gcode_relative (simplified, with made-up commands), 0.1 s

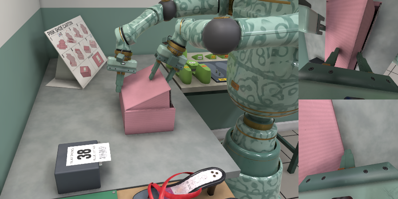R 612 -78 95, 17 20 -96, 98 -2 17, 0. L 459 -35 147, 43 -1 -90, -90 2 -43, 55. Base. Camera 681 825 534, -19 -86 -47, -98 20 3

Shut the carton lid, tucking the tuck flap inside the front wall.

T2 G91 G1 X-1.5 Y-0.2 Z-3.0 A0.0 B0.0 C0.0 S53.6
